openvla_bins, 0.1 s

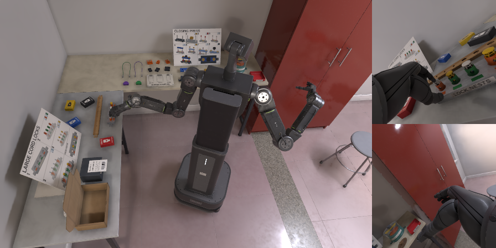R 750 -248 1552, -46 -45 76, 88 -33 34, 81, tips 13 -10 103, 18 89 104, 3 90 105, -11 90 102, -24 88 86. L -493 -57 1654, -46 67 58, 80 3 60, 18, tips 13 -19 105, 12 -64 106, 6 -37 62, -8 -34 56, -18 -33 50. Base. Camera 1309, 6 -64 -77

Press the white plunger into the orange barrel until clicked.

128 128 128 128 128 128 255 128 128 128 128 128 128 128 128 128 128 128 128 128 128 128 129 129 129 128 128 128 17 128 128 128 128 128 128 128 128 128 128 128 128 128 128 128 128 128 128
